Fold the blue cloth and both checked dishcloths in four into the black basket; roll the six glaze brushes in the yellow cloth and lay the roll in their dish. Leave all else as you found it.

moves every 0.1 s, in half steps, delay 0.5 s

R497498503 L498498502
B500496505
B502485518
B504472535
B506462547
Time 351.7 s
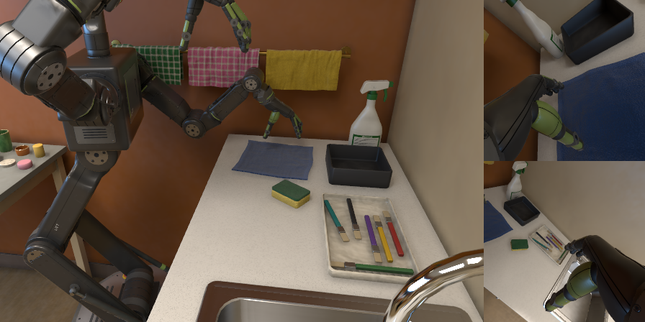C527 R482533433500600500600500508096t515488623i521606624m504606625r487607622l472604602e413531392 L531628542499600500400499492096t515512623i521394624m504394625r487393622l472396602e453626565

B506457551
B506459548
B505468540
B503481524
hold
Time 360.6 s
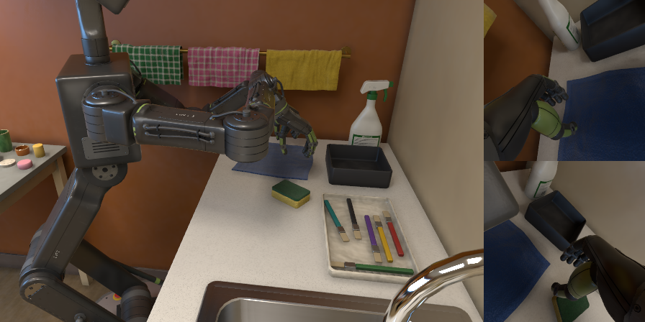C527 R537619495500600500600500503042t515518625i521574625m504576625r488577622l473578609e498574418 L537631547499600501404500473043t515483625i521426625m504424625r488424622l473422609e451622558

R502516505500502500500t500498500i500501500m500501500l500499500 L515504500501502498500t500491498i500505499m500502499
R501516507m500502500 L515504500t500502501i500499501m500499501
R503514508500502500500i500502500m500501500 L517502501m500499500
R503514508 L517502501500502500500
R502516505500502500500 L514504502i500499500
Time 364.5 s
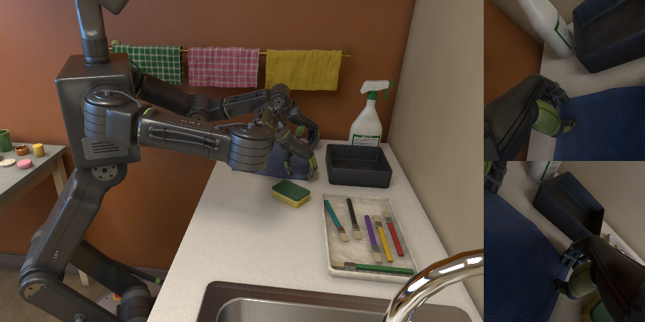C527 R541641500500600500600500496031t515523624i521569625m504569625r488571622l473572609e499584426 L554642548500600502403500478032t515476625i521430626m504430625r488429622l472428609e458611560

Rt500500499m500502500 Li500500499
hold
Lt500499499
Rm500502501
Ri500501500
Li500498501m500501500r500504500l500503500
Rt501505499i500497499m500499500r500494500l500494500 Lt501488498i500504500m500503499r500505500l500505500
Rt502518496i500490498m500496499 Lt502475493i500511498m500507498
R496504498t503529491i499484496m500493498 Lt504465486i499518495m500510497r500503500l500503500
Rt503527490i499485496m500492498r500497500l500498500 Lt503477491m500509498r500503500l500503500
R496504498t502520491i499487496m500492498r500496500l500496500 L495504502t501489496r500504500l500504500
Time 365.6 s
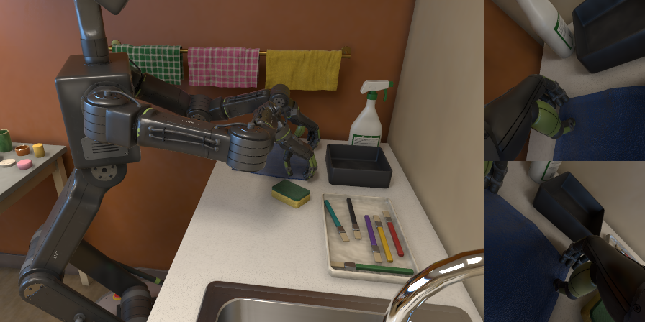C527 R541641500500600500600500496031t515524624i521570625m504570625r488571622l473572609e499584426 L554643548500600502403500477031t515477624i521430625m504431625r488429622l472428609e458611560

Rt501511495i500490497m500495499r500495500l500496500 Lt501494499i500507499m500504500r500504500l500505500
Rt500505499i500493499m500498501l500496500 Lt500500501i500505499m500502500r500504500l500504500
R496504498t500500501i500494499r500496500l500496500 L497508503t500503502i500504499m500502500r500504500l500503500
R498506499t499497502i500496500m500500501 Lt499505503i500503500m500502501l500503500
Rt499496502m500500501r500497500l500497500 Lt499506503i501501501m500501501
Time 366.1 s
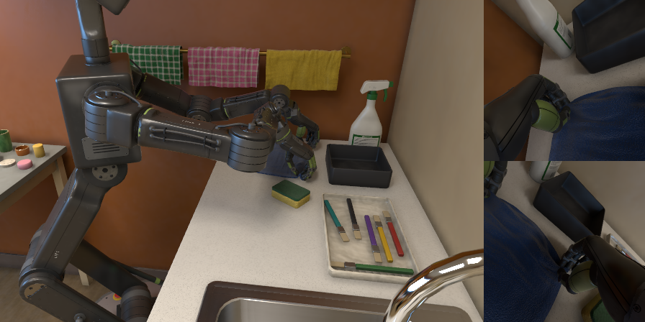C527 R541641500500600500600500497002t517544619i521560623m504563623r488565622l473566609e499585426 L554643548500600502403500478000t516454618i520439623m504439623r488436622l472433609e458611560

Ri500498500r500499500l500499500 Lt500505502m500500501l500501500
Rt499495501i500501500m500502501r500502500l500502500 Lt500506502i500498501m500498501r500498500l500497500
Rt499492502i500504501m500504501r500506500l500506500 L495508502t499508502i500497501m500496501r500495500l500494500
Rt499491502i500505501r500506500l500506500 Lt499508502m500495501r500494500l500494500
R496506498t500492502i500506501m500504502 Lt499507501i500496501r500496500
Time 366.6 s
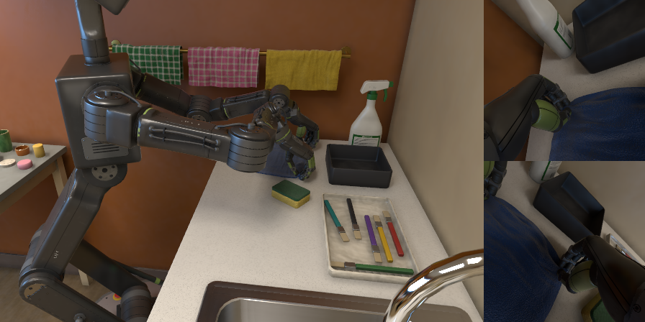C527 R541641500500600500600500497002t516542621i521559624m504560624r488558622l472560609e499585426 L554643548500600502403501478003t516458621i520440624m504441624r488442622l472439609e458611560

Rt500493502m500504502l500502500 Lt500506501m500496501
R498506499t500502500i500501500m500502501r500495500l500495500 Lt500502501i500499501m500500501r500502500l500502500
Rt501512497i500495499m500499500 Lt500496499i500501500r500506500l500507500
Rt502520493i500490497m500496498 L497508503t501488496i500505498m500502499l500506500
Rt503520492i500489497m500495498 Lt502481494i500509497m500504498r500505500l500504500
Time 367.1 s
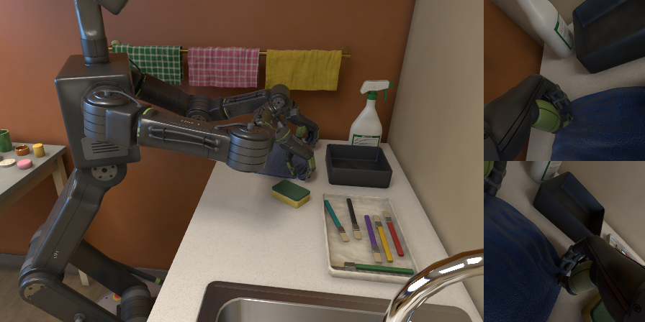C527 R541641500500600500600500497011t515534623i521560624m504561624r488563622l472565609e499585426 L554643548500600502403501478012t515466624i521439625m504438625r488437622l473435609e458611560

R496504498t503524488i499486495m500493498r500499500l500499500 L495506502t503476490i500513496m500506498r500502500
Rt504526486i499485494m500494498 Lt504473486i499515494m500507498
Rt504527485i499483493m500494498r500498500l500498500 L495506502t504473485i499517493m500507497r500501500l500501500
Rt504527485i499482493m501493498r500498500l500498500 Lt504473485m501508497l500502500
R496506498r500498500l500498500 Lt504473485i499518492r500502500l500502500
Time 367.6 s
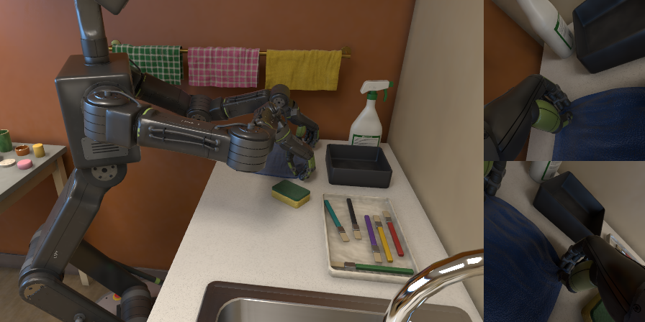C527 R541641500500600500600500497001t516542621i521558624m504559623r488558622l472560609e499585426 L554643548500600502403500478006t515461622i521441624m504439624r488442622l472440609e458611560

Rt504527485i499481493r500498500l500498500 L496508500i498519492m501508497l500502500
Rt505528484i500480492m500492497r500498500l500498500 Lt504472484m500509496r500502500
Ll500501500
Rt505529484r500499500 Ll500501500
Rr500499500l500499500 Li501520492
hold
